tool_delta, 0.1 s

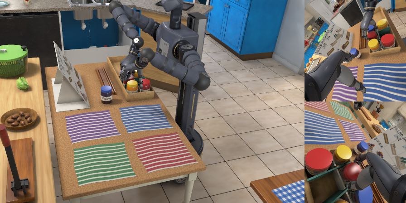R -98 931 1813, 0 100 0, -59 0 -81, 72, tips 15 3 124, 24 90 126, 6 90 126, -9 40 65, -21 39 59. L -54 822 1545, 0 100 0, 70 0 -71, 96, tips 15 12 123, 21 -106 124, 4 -106 125, -13 -107 122, -28 -104 102. Base. Camera 1035, 3 52 85, 100 -5 0

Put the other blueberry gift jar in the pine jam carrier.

R500500481500500500501t500499500m500501500r499500501l500500500 L500500500t500500500 B500500500
